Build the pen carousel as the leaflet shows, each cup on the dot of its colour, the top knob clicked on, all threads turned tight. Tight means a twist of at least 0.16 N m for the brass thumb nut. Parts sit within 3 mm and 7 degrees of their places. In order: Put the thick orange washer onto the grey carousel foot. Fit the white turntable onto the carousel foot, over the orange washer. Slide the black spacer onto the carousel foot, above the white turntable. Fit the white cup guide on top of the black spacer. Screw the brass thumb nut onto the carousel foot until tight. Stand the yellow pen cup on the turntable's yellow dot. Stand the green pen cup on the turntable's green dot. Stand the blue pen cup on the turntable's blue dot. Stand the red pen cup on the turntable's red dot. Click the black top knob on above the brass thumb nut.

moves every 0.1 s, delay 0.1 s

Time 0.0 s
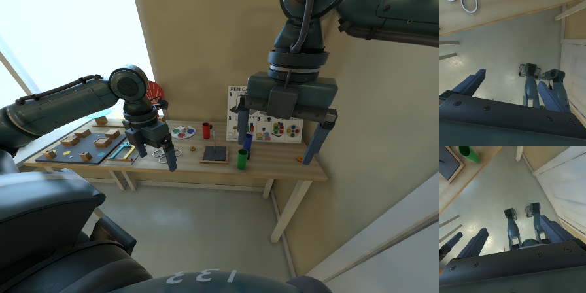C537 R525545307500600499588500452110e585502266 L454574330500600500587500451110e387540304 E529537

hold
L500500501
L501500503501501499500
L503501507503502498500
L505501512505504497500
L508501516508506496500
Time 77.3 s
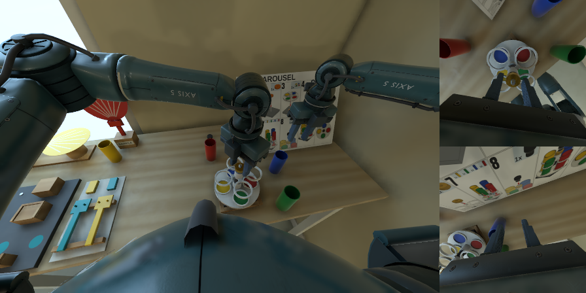C547 R565588341500600500600500510038e618527288 L512587311501600500564499423039e438522308 E495547

L500500499500478500500
L500500500499458500500
L500500500499449500500
L500500500499447500500e502491498
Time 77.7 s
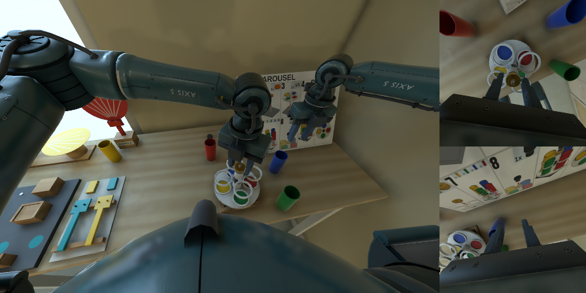C547 R565588341500600500600500510038e618527288 L512587311501600500590499455039e438521308 E495547

L500500500499446499500
L500500500500447499500
L500500500499447500500e503489497
L500500500499447500500
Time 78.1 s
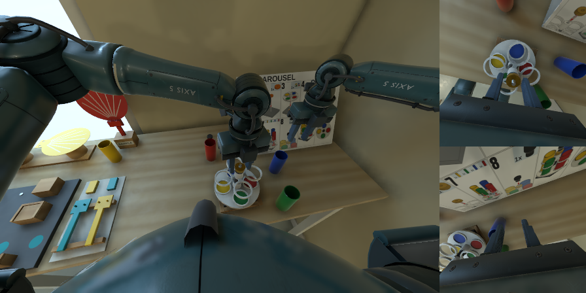C547 R565588341500600500600500510038e618527288 L512587311501600500594499533039e438518307 E495547

L500500501499447499500
L500500500499447499500
L500500500499447500500
L500500500500447500500e505486495
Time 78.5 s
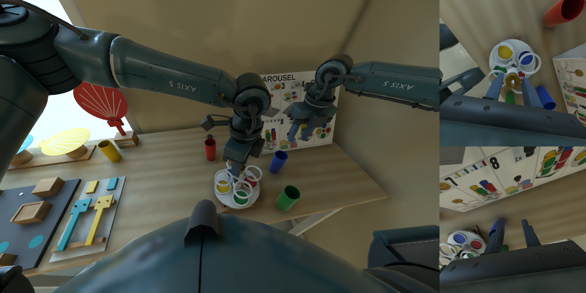C547 R565588341500600500600500510038e618527288 L512587311501600500542499591039e439513306 E495547

L501499500500447500500
L500499500499447500500
L500500500499447499500
L500501500499447499500e505486493
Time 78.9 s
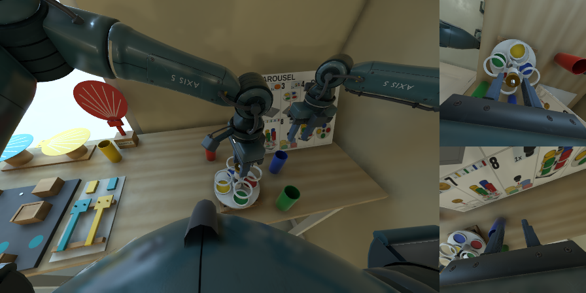C547 R565588341500600500600500510038e618527288 L512587311500600500464500593039e442508304 E495547

L500500500499448500500
L500499500500447500500
L500500500500447499500
L500500500499447499500
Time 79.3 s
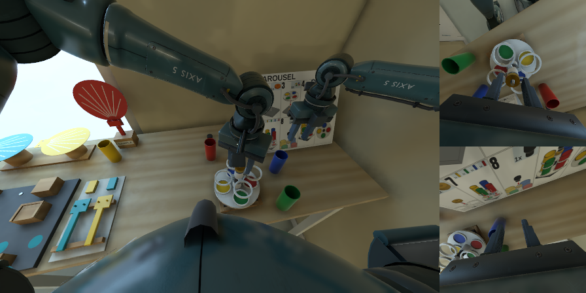C547 R565588341500600500600500510038e618527288 L512587311500600501408500539039e444502300 E495547

L500500500499447500500
L500500500499448500500
L500500500499447499500
L500500500499447499500
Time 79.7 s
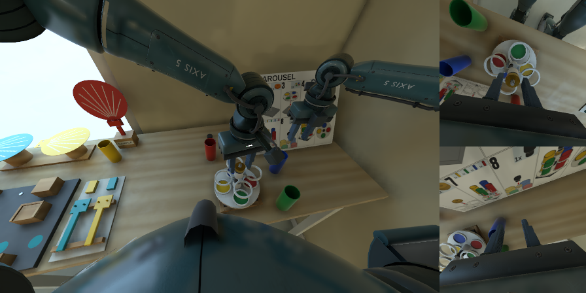C547 R565588341500600500600500510038e618527288 L512587311500600500408500462039e448496297 E495547

L500500500499448500500e515483486
L500500500500448500500
L501500500500447499500
L500500500499451499500
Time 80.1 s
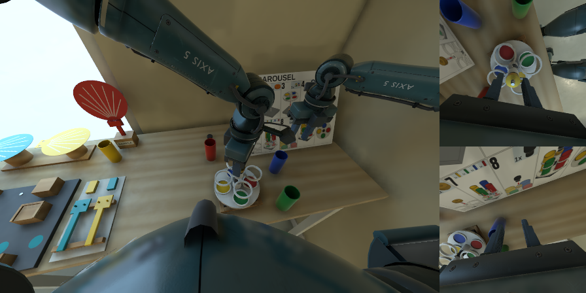C547 R565588341500600500600500510038e618527288 L512587311500600500463500407039e454489291 E495547

L500500500499469500500
L500500500
L500500500500499500500
L499500500500501500479
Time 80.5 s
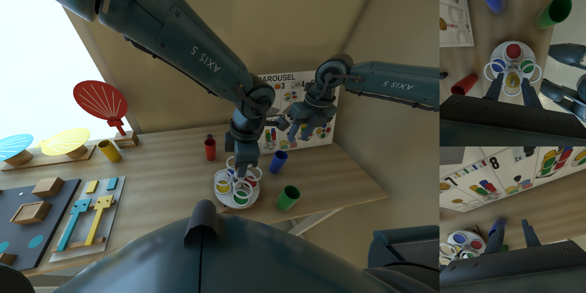C547 R565588341500600500600500510038e618527288 L512587311500600500500500400039e458486287 E495547

L500500500
L500500500500500500500
hold
hold
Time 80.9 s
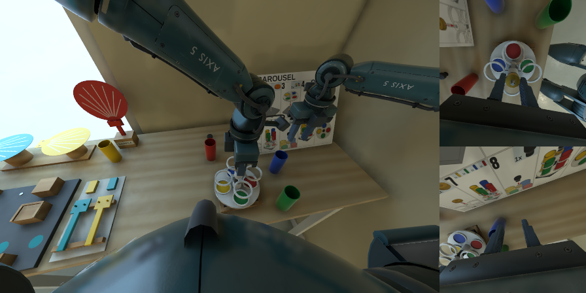C547 R565588341500600500600500510038e618527288 L512587311500600500499500400029e458486287 E495547

hold
L500500500500522500500
L500500500501544500500
L500500500501552500500
L500500500501553501500
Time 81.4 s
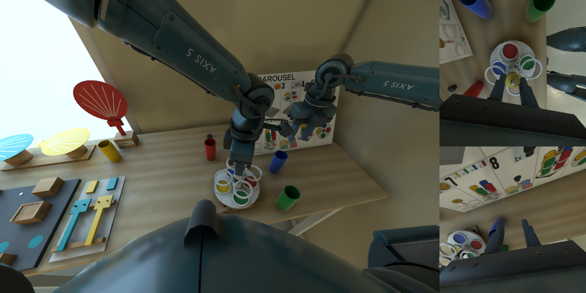C547 R565588341500600500600500510038e618527288 L512587311501600500467500405029e455488290 E495547

L500500500501553501500
L500500500501552500500
L500500500501552500500
L500500500501553501500
